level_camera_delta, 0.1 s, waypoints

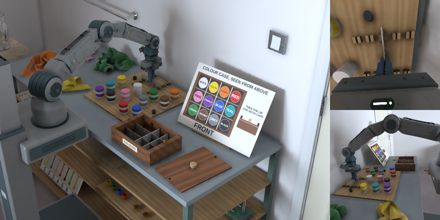R -71 1288 2384, 0 100 0, 75 0 66, 2. Base. Camera 2108, 0 53 85, 100 0 0

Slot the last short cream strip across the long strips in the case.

R500432489499500500499 B500500500
